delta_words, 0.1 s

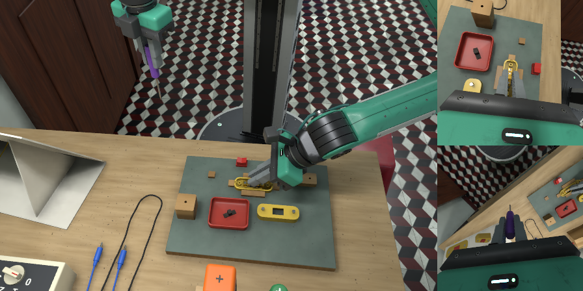R -157 437 605, 0 100 1, 83 0 -55, 16. L 51 650 447, -64 76 8, 13 1 99, 9. Camera 700, -3 77 64, 100 4 0

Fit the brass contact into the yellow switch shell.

R right 0 close 16 L right 1 down 1 tipaway 1 tipleft 2 close 9
